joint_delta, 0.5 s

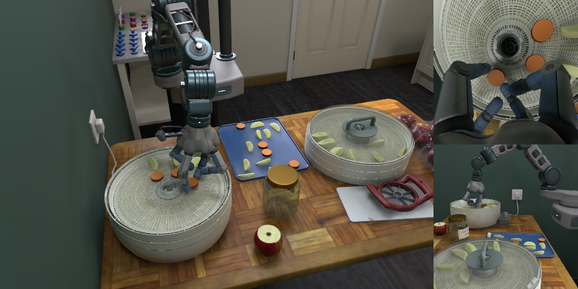R joints 40 -51 36 88 13 49 -141, 661 -71 144, 15 -13 -98, -77 61 -20, 31, tips 0 -53 158, 21 0 125, 0 -3 147, -21 0 125. Torso joints 584. Base. Camera 1352 -114 772, -79 12 -60, 18 98 -5

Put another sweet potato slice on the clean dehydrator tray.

R483542557446500492481485t500504500i500500500m500496498r500500500 B500500500
